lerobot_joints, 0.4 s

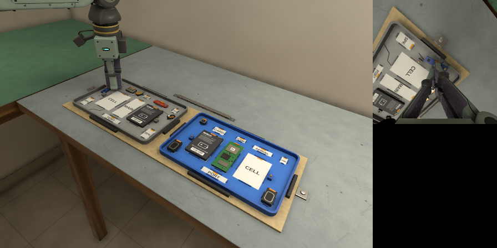R joints -58 108 96 87 71 85 -138, 772 142 24, 0 0 -100, 93 36 0, 0. Torso joints 587. Camera 219 -205 381, 77 16 -62, 26 -96 7
{"j1.pos": -58.4, "j2.pos": 108.2, "j3.pos": 96.2, "j4.pos": 86.9, "j5.pos": 71.3, "j6.pos": 85.1, "j7.pos": -137.6, "grip.pos": 0, "t1.pos": 587.2}

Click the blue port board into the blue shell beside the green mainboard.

{"j1.pos": -59.8, "j2.pos": 107.7, "j3.pos": 95.3, "j4.pos": 88.3, "j5.pos": 72.1, "j6.pos": 85.4, "j7.pos": -128.1, "grip.pos": 1, "t1.pos": 587.0}
